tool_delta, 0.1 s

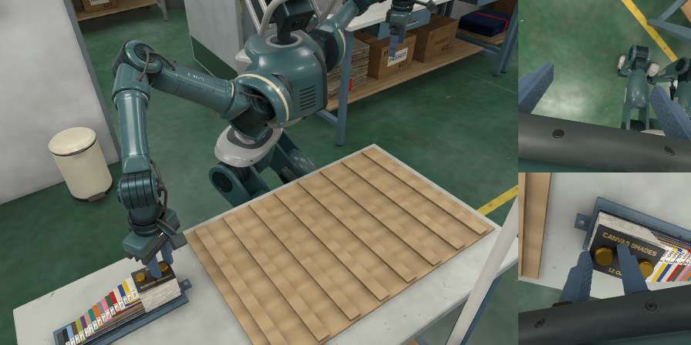R -243 671 525, -2 100 -1, -44 -2 -90, 30. L 430 556 1313, 1 100 0, -47 1 -88, 110. Base. Camera 1570, -4 63 77, 100 6 0

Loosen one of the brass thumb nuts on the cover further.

R499499500500500500470 B500500500
